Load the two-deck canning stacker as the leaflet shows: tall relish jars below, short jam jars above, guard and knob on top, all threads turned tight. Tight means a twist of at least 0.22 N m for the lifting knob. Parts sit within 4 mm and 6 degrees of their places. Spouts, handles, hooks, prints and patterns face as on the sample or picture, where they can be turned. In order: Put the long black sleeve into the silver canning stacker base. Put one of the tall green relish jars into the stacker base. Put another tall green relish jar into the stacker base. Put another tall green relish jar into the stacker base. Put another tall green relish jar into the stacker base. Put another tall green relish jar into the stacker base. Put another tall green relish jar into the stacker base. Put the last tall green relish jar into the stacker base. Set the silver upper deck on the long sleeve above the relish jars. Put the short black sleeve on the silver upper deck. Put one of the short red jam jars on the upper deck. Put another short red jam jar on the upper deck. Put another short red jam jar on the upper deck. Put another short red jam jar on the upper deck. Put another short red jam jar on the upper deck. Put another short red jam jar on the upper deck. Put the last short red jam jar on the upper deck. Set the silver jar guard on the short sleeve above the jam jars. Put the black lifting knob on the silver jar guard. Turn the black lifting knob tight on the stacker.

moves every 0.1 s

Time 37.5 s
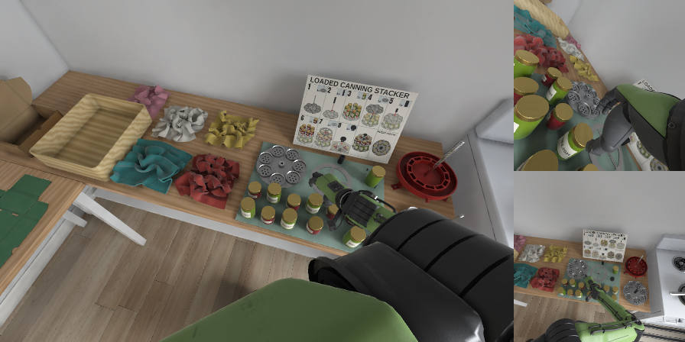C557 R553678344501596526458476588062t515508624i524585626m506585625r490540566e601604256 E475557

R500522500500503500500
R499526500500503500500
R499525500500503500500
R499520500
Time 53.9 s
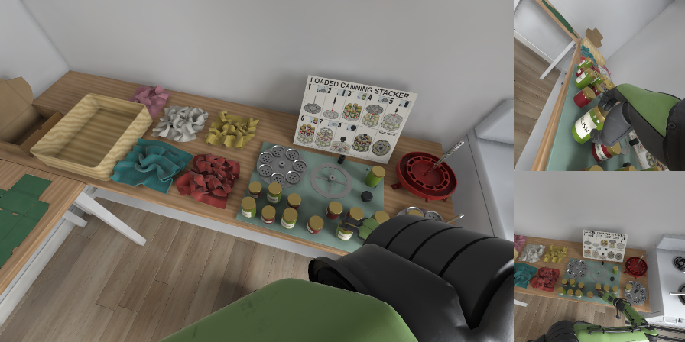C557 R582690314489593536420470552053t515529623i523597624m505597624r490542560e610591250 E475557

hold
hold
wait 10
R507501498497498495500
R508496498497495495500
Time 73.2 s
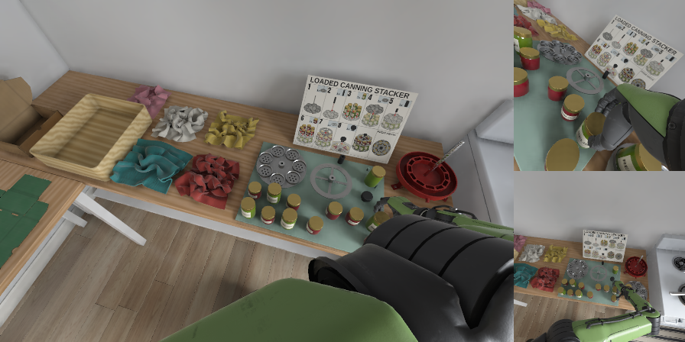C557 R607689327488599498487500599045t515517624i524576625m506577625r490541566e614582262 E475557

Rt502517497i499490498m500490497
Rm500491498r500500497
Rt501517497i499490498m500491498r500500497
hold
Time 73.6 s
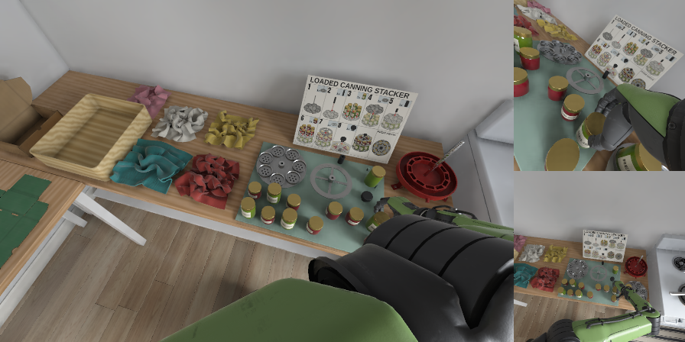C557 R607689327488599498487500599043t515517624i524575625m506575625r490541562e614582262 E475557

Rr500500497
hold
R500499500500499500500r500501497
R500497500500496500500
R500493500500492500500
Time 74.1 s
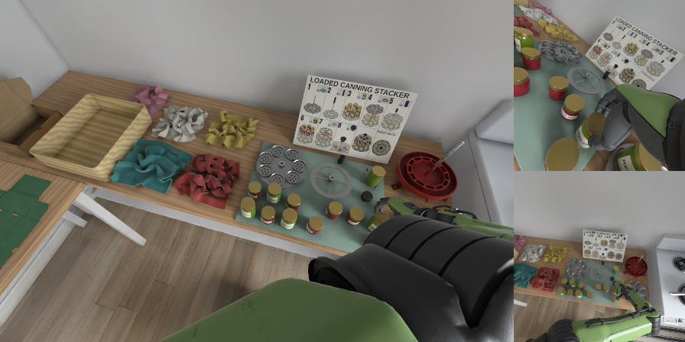C557 R607689326488599498485500599043t515517624i524575625m506575625r490542558e614582263 E475557

R499489500500488500500i499491499r500501498
R499486501500485500500
R499483501500483500500
R502481502500481500500
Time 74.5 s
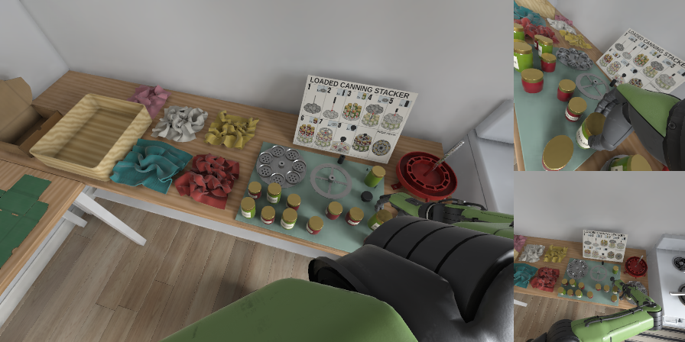C557 R606683327488599496465500594043t515517624i524575625m506575625r490543556e616576267 E475557

R506478505501481501500
R511476505501481502500
R515474500500482504500
R520473493500483505500
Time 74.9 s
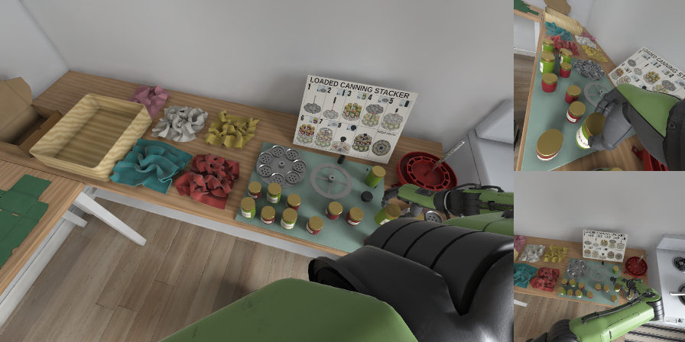C557 R611674328487599494442497581043t515517624i524575625m506575625r490543556e616569275 E475557

R526471485500484507500
R531472478500487506500
R536476473499492503500
R540482470499496500500
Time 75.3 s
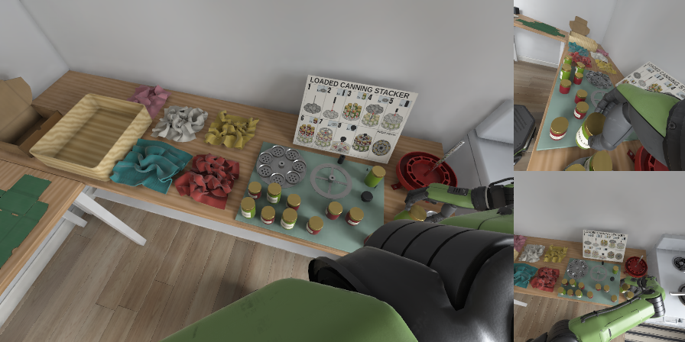C557 R623663320481598491428493569043t515517624i524575626m506575625r490543556e616567276 E475557

R541487468500500497500
R540492468500503496500
R538497467500506495500
R531502471500508495500t502518496r500501500
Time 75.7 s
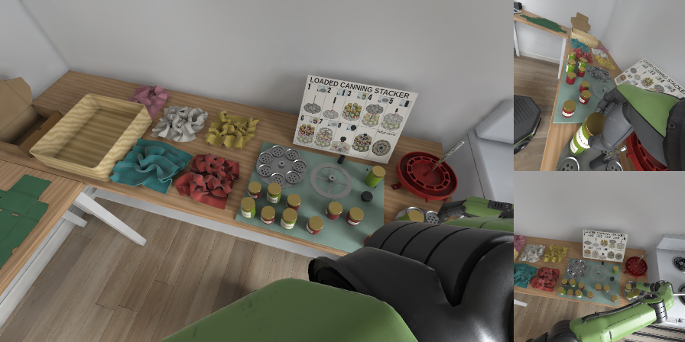C557 R640660307486599491430496571043t515517624i524575626m506575625r490543556e617569270 E475557

R522506478500510496500
R513507486499509497500
R507506493499506498500
R503503497500503499500
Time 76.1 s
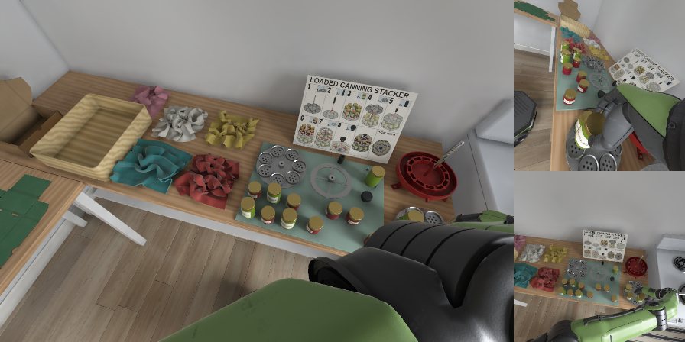C557 R647663300489599492439500579043t515517624i524575626m506575625r490543556e617572266 E475557

hold
hold
hold
R500503501500503499500
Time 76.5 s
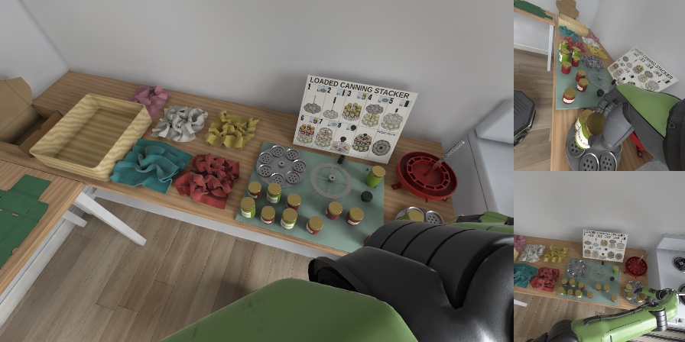C557 R647663300489599493440499580043t515517624i524575626m506575625r490543556e617573265 E475557

R500508501500506499500
R500515501500511500500
R499519500500515500500
R500523499500517500500
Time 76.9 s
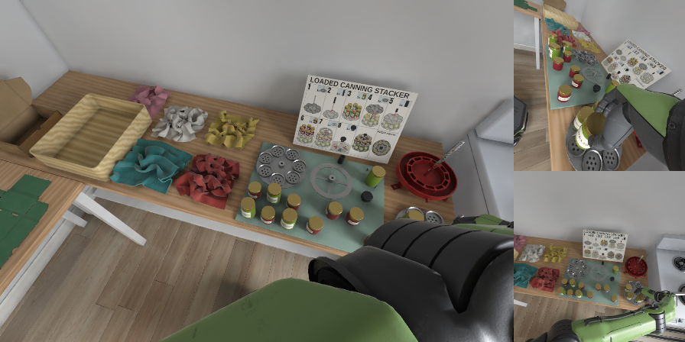C557 R647669300489599494452500588043t515517624i524575626m506575625r490543556e616576263 E475557

R500525499500519500500
R500527500500519500500
R500526500500519499500
R501522500500516499500
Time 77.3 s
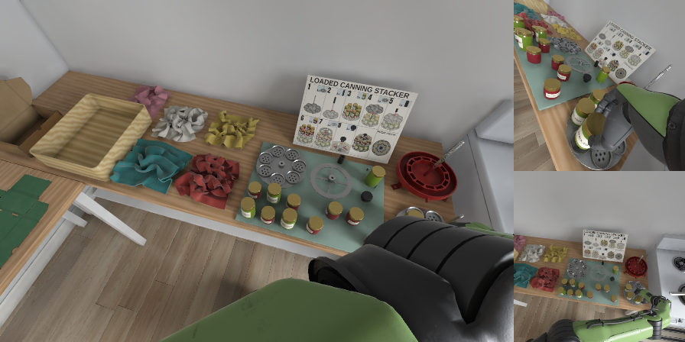C557 R647680300488599497477500597043t515517624i524575626m506575625r490543556e614583258 E475557

R500518500500513500500
R500515500501511500500t503518497
R501512499500509500500
R501508500500507499500
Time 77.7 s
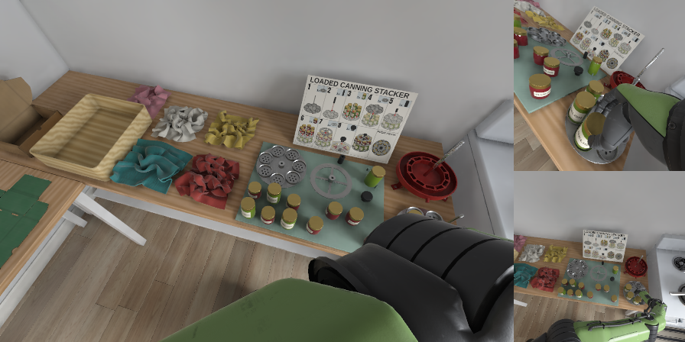C557 R647686300487599500493500600043t516517624i524575626m506575625r490543556e611588256 E475557

R500506500500505500500t501513498i499493499m500494499
R499504500t500505500i500498500m500498500
Rt500499500i500501500m500501500
R500500500t500498500i500502500m500502500
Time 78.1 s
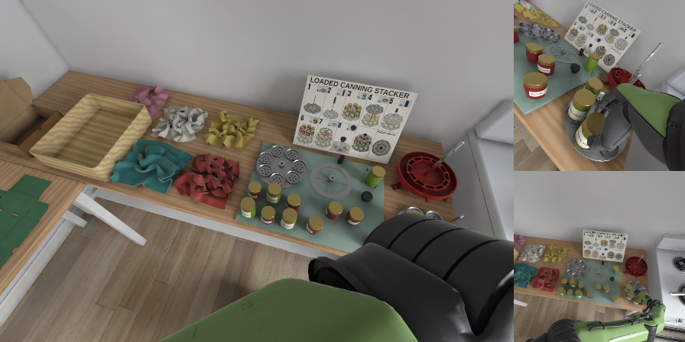C557 R647688300487599500498499600046t516516624i524576626m506576625r490543556e611590256 E475557

Rt500497500i500503500m500503500
Rt500496500i500504500m500504500
Rt500495500i500506500m500505500r500498504
Rt499497500m500504500r500497506
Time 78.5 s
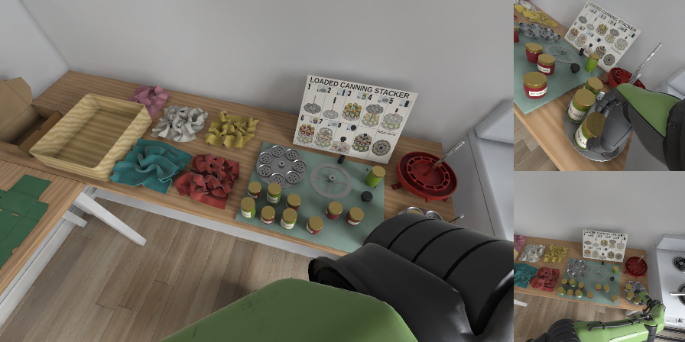C557 R647688300488599500498499600055t516511624i524581626m507581625r490542558e610590256 E475557

Ri499503500r500497507
Rr500499505
Rr500500504
hold
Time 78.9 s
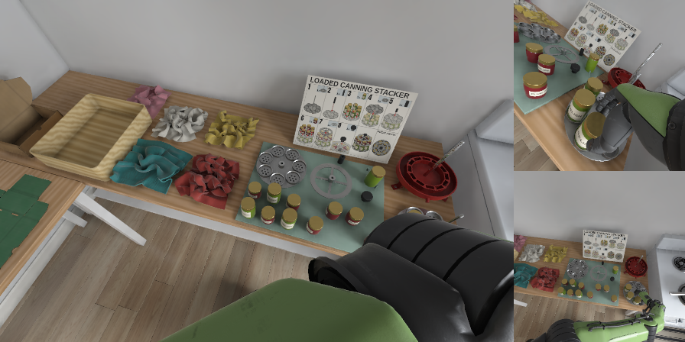C557 R647688300488599500498499600058t515510624i524583626m507583625r490540565e610590256 E475557

hold
R500496500500497500500
R500491500500494500500
R500485500500489500500
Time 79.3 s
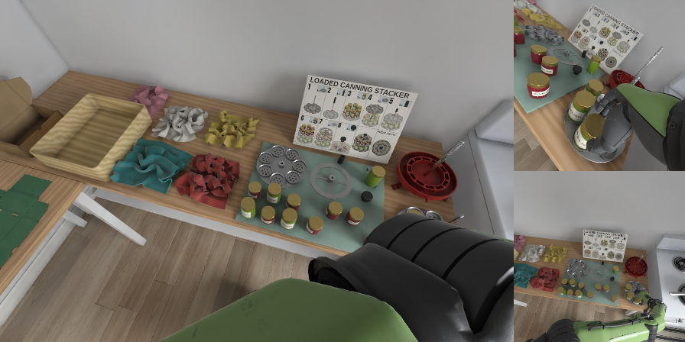C557 R647686300488599500492499600058t515510624i523583626m507583625r490540566e611589257 E475557

R498481500500485500500t500499500i500501500m500502500
R492481501500483501500
R484484503501481502500
R472491509502481503500
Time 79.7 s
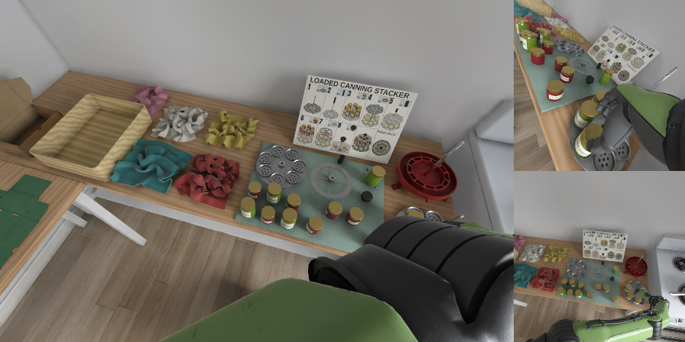C557 R643679301487599497468498595060t515510624i524584626m507584625r490540566e614583259 E475557

R462498515504482503500
R455504521505484503500
R452507524506486502500
R451509526507489501500
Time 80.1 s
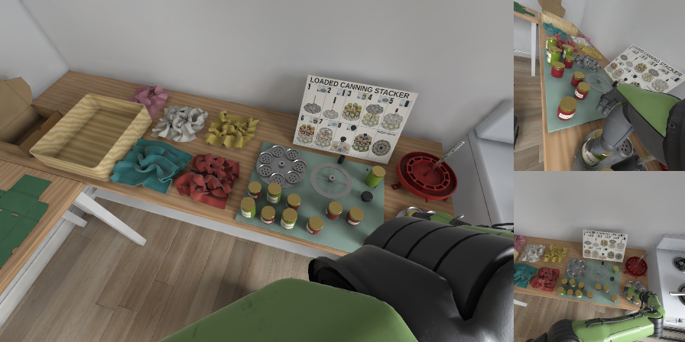C557 R624681310484599501448490585060t515510624i524584626m507584625r490540566e615580261 E475557

R451509526508491500500
R451509525508492499500
R451508525508494498500
R450508524508496497500
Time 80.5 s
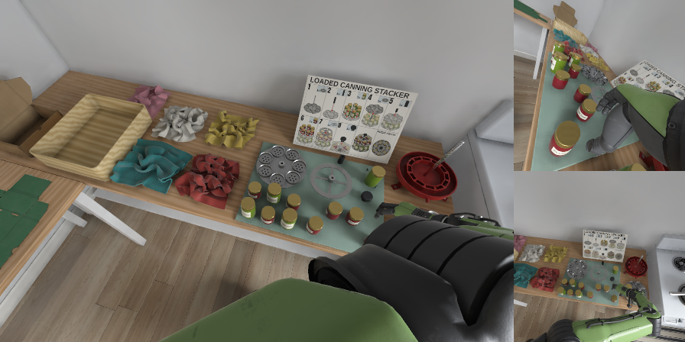C557 R604685321486598511439482577060t515510624i524584626m507584625r490540566e614582261 E475557

R449506523508498496500
R447505522507500496500
R447502521507501495500
R446501519506504494500
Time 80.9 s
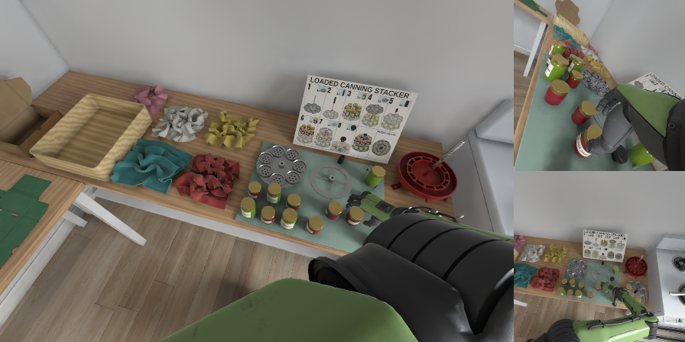C557 R583686330493597521438479576060t515510624i524584626m507584625r490540566e612587259 E475557

R446499516505506494500
R448496512503509494500
R451494509501510494500
R452491505499511495500
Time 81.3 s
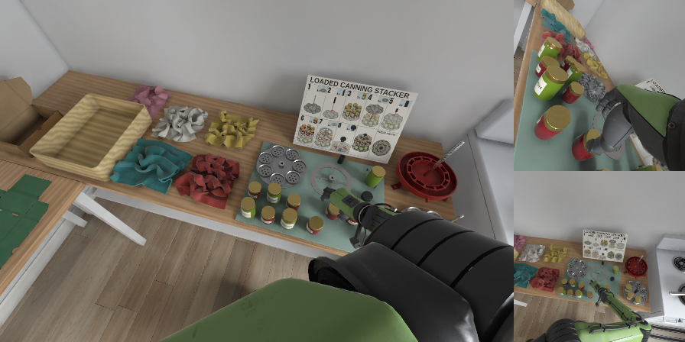C557 R562684335504597525446481582060t515510624i524584626m507584625r490540566e606597254 E475557

R453488502498512496500
R454484498496512497500
R455482495494512498500
R455481491493511499500
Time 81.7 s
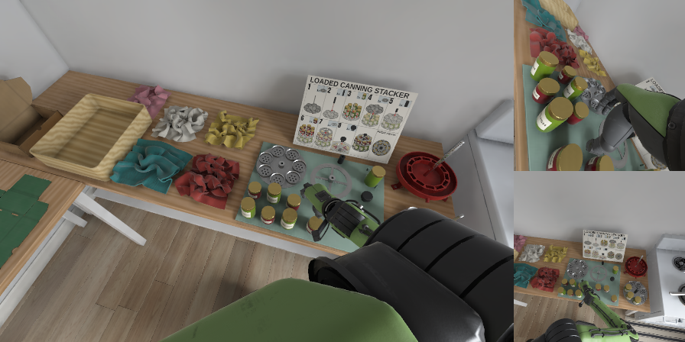C557 R543678334511598517461488591060t515510624i524584626m507584625r490540566e593611248 E475557

R457482489492509500500
R463491489492506501500
R471502491492504501500
R482509494
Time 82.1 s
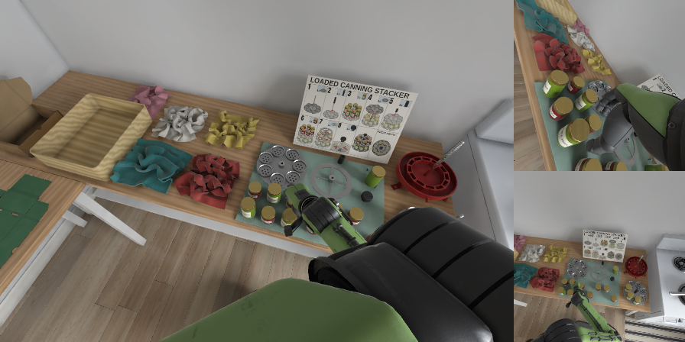C557 R529675330511599506468498595060t515510624i524584626m507584625r490540566e576623245 E475557

R491510497498500501500
R497508498
hold
hold
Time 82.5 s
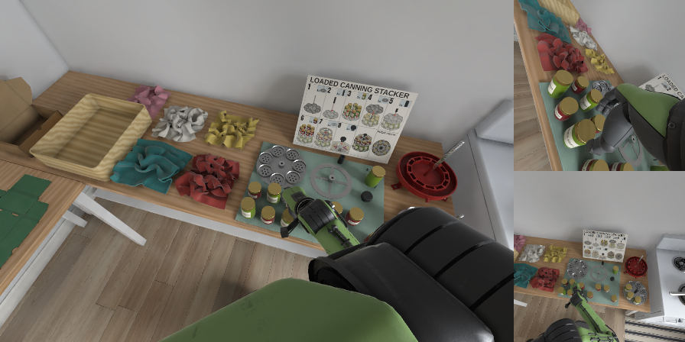C557 R528678330510599505468499595060t515510624i524584626m507584625r490540566e572625243 E475557

hold
R500508500500499499500
R501516499
R501522499500498500500
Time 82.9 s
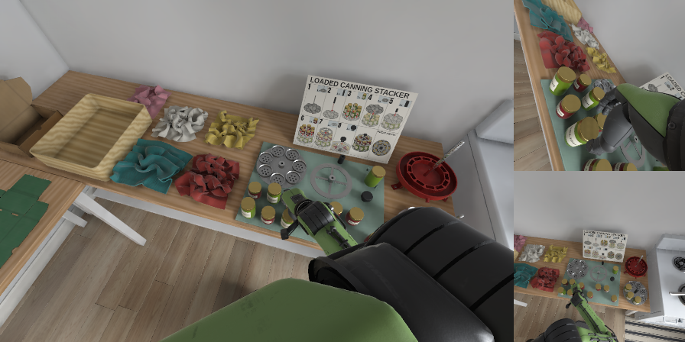C557 R528682329511599505467499594060t515510624i524584626m507584625r490540566e571625243 E475557

R501523499
R500519500500499500500
R500513500
R500507500
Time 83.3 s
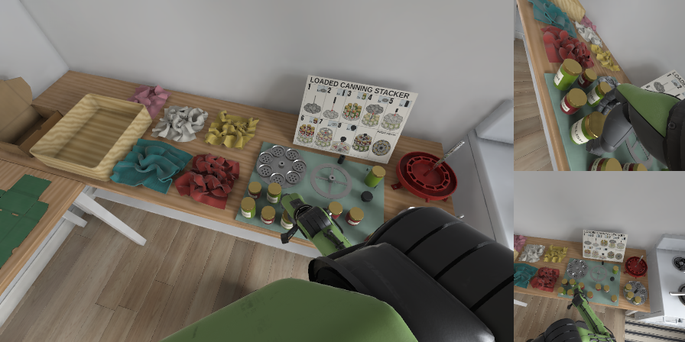C557 R528689329511599505465499594060t515510624i524584626m507584625r490540566e569626242 E475557

hold
hold
Rt500504500i500497500m500496500
Rt500505500i500496500m500495500
Rt500505500m500495500
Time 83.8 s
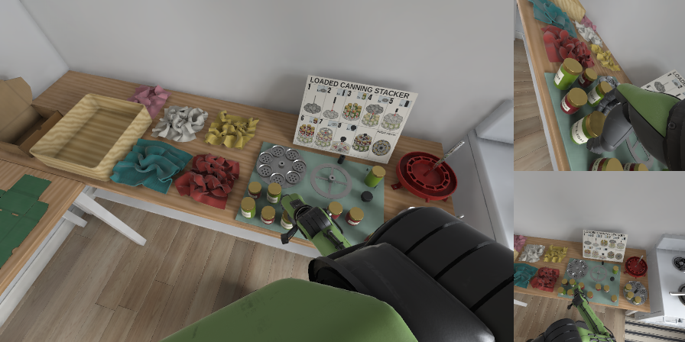C557 R528689329511599505465499594053t515513624i524581626m507581625r490540566e569626242 E475557

Rt500504500i500495500m500495500
Rt500504500i500495500m500495500
Rt500504500i500495500m500499500
Rt500504500i500494500m500501500
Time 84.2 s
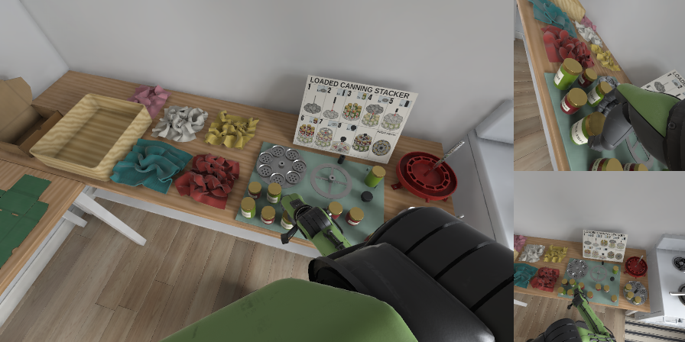C557 R528689329511599505465499594046t515517625i524577626m506578626r490540566e569626242 E475557

Rt500502499i500497499m500498499
Rt501509499i500494499m500494499r500500498
Rt501515497i499492498m500491498r500500497
Rt501517497i499491498
Rt501518497i499490498m499491498r500500497
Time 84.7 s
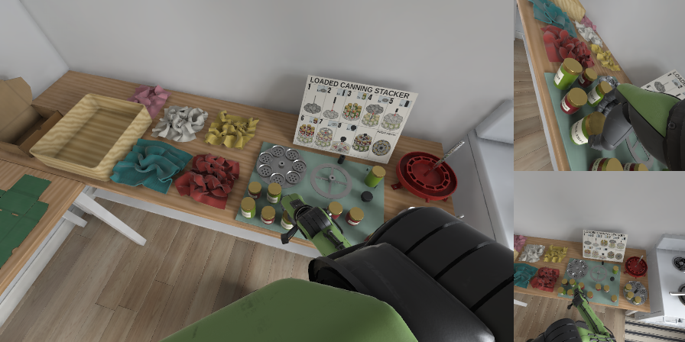C557 R528689329511599505465499594043t515518624i524575625m507576625r490540563e569626242 E475557

Rr500500497
hold
Rr500501497
R499499500
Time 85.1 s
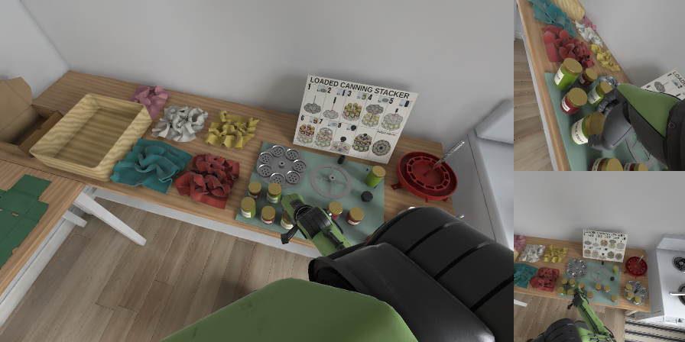C557 R528689329511599505465499594042t515518624i524575625m506575625r490541559e569626242 E475557

R499493500
R500484500r500501498
R501471499500502500500
R504461498500503500500
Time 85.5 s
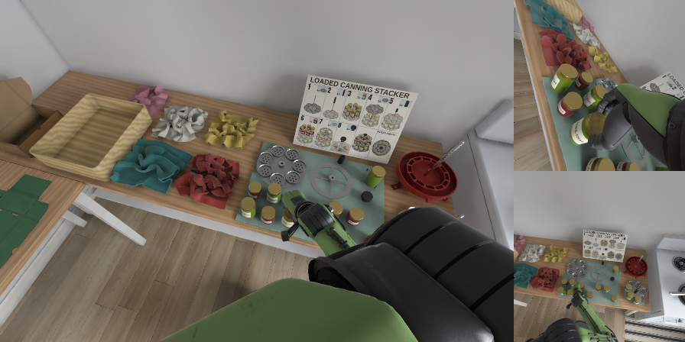C557 R528681329511599505467499594042t515518624i524575625m506575625r490542557e571625243 E475557

R509454494501504500500r500501499
R516451491502503499500
R522453489504500499500
R526458492506497499500
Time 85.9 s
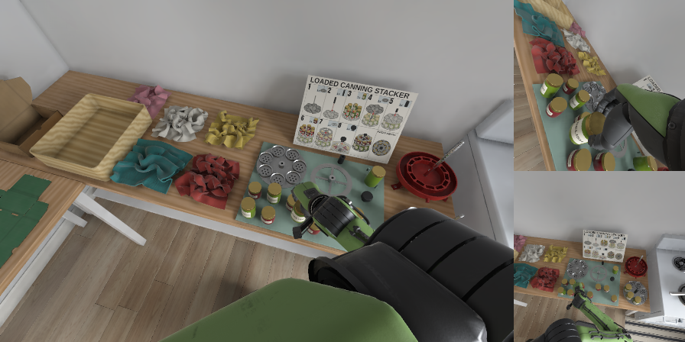C557 R536662326512599509469495595042t515518624i524575625m506575625r490543556e587616245 E475557

R527474501506491500500
R526491514505487500500
R529508526503487500500
R533517532502489500500
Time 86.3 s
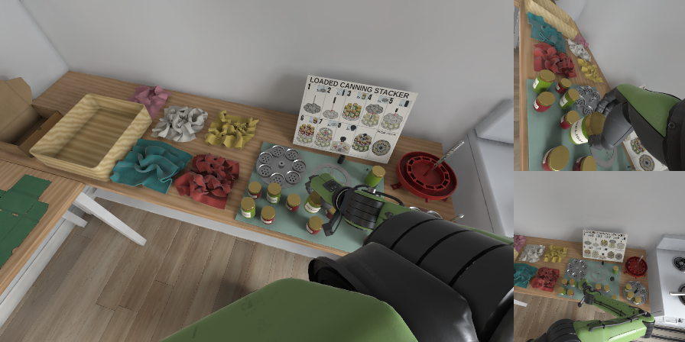C557 R547660333509598517454489588042t515518624i524575625m506575625r490543556e610591261 E475557

R537520532502492499500
R540518530501494499500
R544516527501496499500
R546514524501496499500
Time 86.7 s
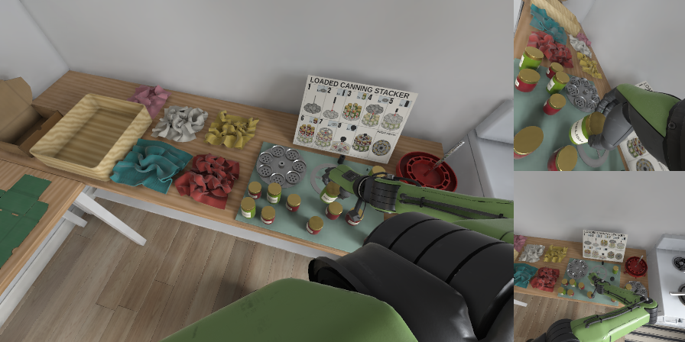C557 R565668345509598519447489584042t515518624i524575625m506575625r490543556e614579272 E475557

R548513521500497498500
R549510517500498497500
R551508513500498497500
R552506510500498497500
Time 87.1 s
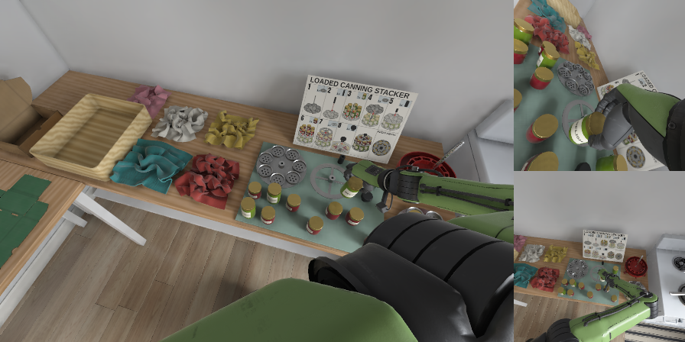C557 R586672351511598519443491582042t515518624i524575625m506575625r490543556e614574276 E475557

R553503507499499497500
R553501505499499496500
R553499502499499496500
R553498498499499496500
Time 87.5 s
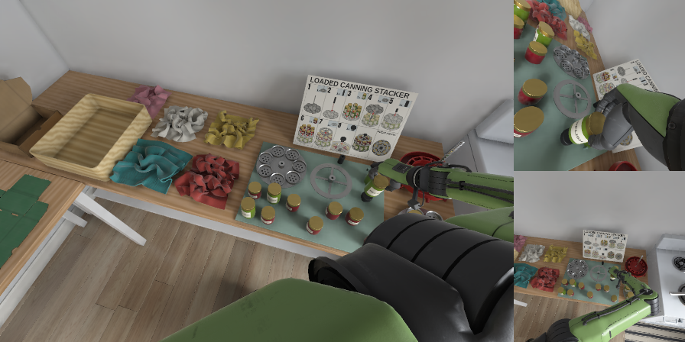C557 R605672353515597518442494581042t515518624i524575625m506575625r490543556e615572278 E475557

R553495495499498496500
R553493492499498496500
R552491488499498496500
R550489485498497496500
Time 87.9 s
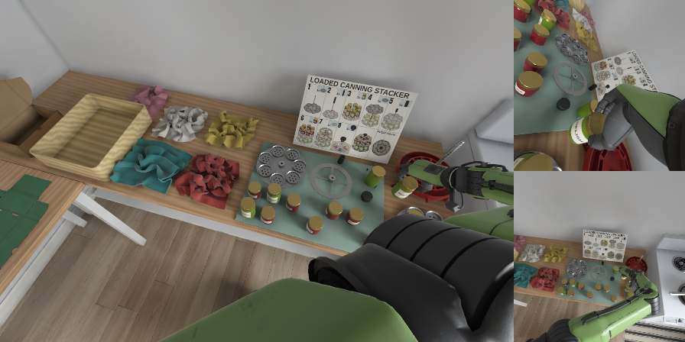C557 R630669349520597517439499579042t515518624i524575625m506575625r490543556e615570279 E475557

R548486481498497496500
R547484478498497496500
R544483474498496497500
R541481470498496498500
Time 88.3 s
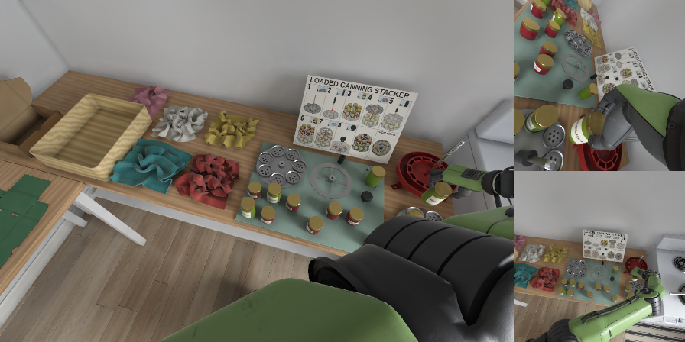C557 R649663339523596515434504575042t515518624i524575625m506575625r490543556e615570278 E475557

R536479466497495499500
R532477463497494500500
R525475460497494502500
R519473457497493504500
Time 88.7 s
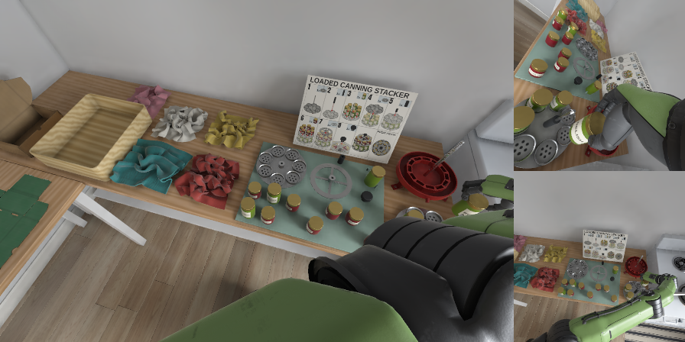C557 R662653323520597513428505569042t515518624i524575625m506575625r490543556e616570276 E475557

R512473456497493505500
R506474458497493506500
R501477464497494506500
R499481471498495506500
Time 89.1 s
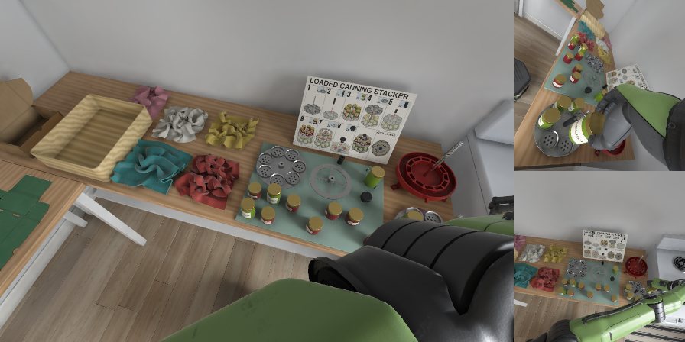C557 R664645307511599511422502562042t515518624i524575625m506575625r490543556e616571272 E475557

R498486481499497505500
R498491488499498503500
R499495494i498490499m501491498
hold
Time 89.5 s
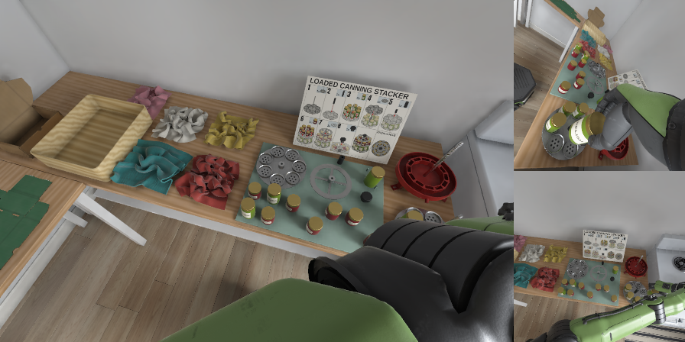C557 R663642303507599510420499560042t515518624i524575625m506575625r490543556e616571271 E475557

hold
hold
R498499500
R499503500e500504501
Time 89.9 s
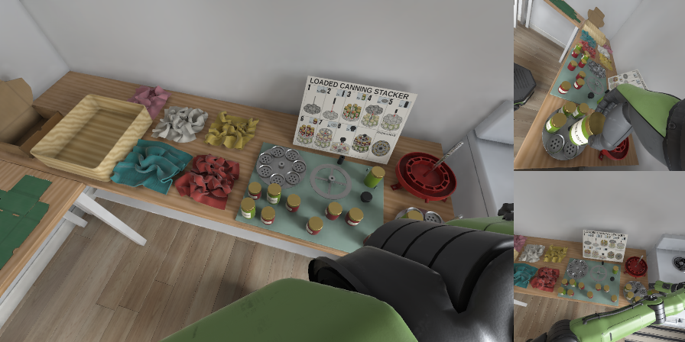C557 R663642303506599510420499560042t515518624i523575626m507575625r490543556e617571271 E475557

R499510500e500511500
R499519500e500518500
R500525500e500521499
R500526500e500523499
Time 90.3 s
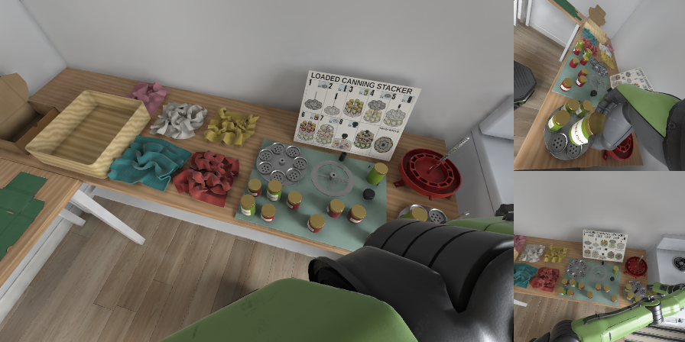C557 R663643303507599510420500560042t515518624i523575626m507575625r490543556e617570271 E475557

R501524500e500523500
R500521500e500523500
R500522500e500523500
R500522500e500523500
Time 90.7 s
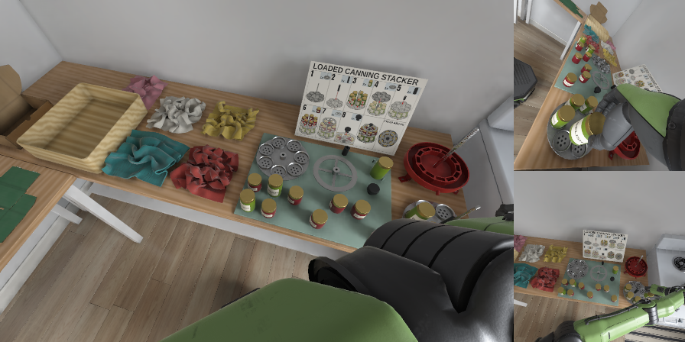C557 R663643303507599510420500560042t515518624i523575626m507575625r490543556e617570271 E475557

R500520500e500522501
R500513500e500519502
Re500509502
hold
